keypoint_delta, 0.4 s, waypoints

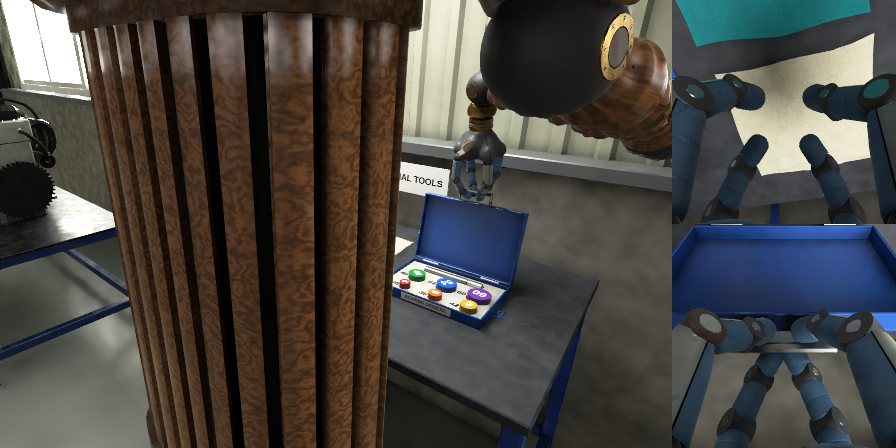R 396 324 1115, 11 99 13, -10 -12 99, 14, tips 0 -24 179, 23 -1 179, 1 10 180, -13 0 180. L 47 422 1224, 0 100 0, -99 0 13, 53, tips 0 36 179, 36 0 179, 0 -36 179, -36 0 179. Base. Camera 579, 0 36 93, 100 -1 0

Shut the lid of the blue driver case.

R501500501498498514501502485t500507497i489501495m500487492r514500492 L499500499507500500498499503t500500500i500500500m500500500r499500500 B500500500
